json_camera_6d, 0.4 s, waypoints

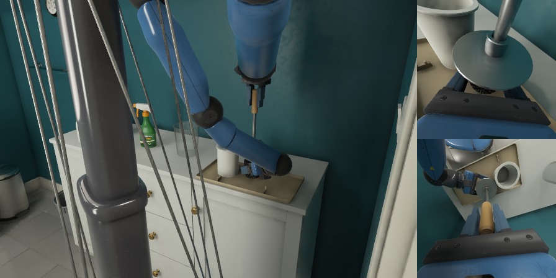R 174 -134 1136, 2 93 37, -76 -23 61, 31. L 178 120 1237, -29 15 94, 94 -14 31, 71. Base. Camera 604, -2 -93 -37
{"right": {"position": [0.174, -0.134, 1.136], "rotation": [-0.653, 0.290, -0.700, -0.757, -0.232, 0.611], "gripper": 0.031}, "left": {"position": [0.178, 0.120, 1.237], "rotation": [-0.177, -0.979, 0.101, 0.940, -0.138, 0.312], "gripper": 0.071}, "base": [0.000, 0.000, 0.000]}

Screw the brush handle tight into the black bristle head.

{"right": {"position": [0.174, -0.134, 1.136], "rotation": [0.178, 0.361, -0.915, -0.984, 0.076, -0.162], "gripper": 0.031}, "left": {"position": [0.178, 0.120, 1.238], "rotation": [-0.178, -0.979, 0.100, 0.940, -0.139, 0.312], "gripper": 0.061}, "base": [0.000, 0.000, 0.000]}
